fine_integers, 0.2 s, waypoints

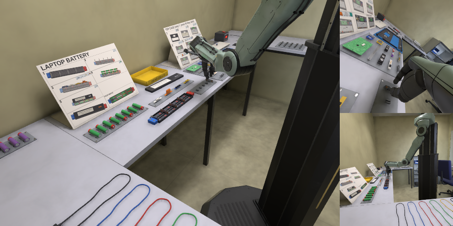R 82 -644 808, -9 -6 -99, -83 -55 10, 4, tips 20 40 148, 21 73 150, 8 53 90, -13 48 80. Base. Camera 509 555 1334, -13 -84 -54, -99 16 -2
8155,-64403,80846,26866,-14436,-737,356,1963,4001,14826,2142,7264,15017,770,5270,8971,-1339,4837,7961,0,0,0

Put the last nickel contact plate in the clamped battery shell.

8015,-64410,79827,26928,-14319,-732,379,1954,4014,14825,2124,7292,15027,764,5271,8983,-1338,4836,7971,4,2,3
